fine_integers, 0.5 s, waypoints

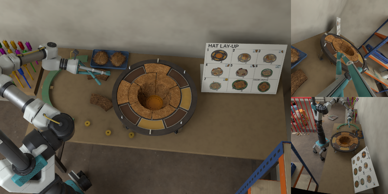R 243 -590 194, -72 -64 -26, -67 74 4, 48, tips 0 79 173, -2 8 213, 0 -3 212. Base. Camera -634 -74 1748, 35 -32 -88, -70 -71 -2
24336,-58950,19391,6953,-17319,4803,4779,0,7905,17255,-152,836,21317,-16,-335,21241,0,0,0

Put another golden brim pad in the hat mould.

24307,-60793,4061,6473,-16707,6808,4567,0,7919,17242,-359,609,21247,14,-118,21274,-12,-10,0
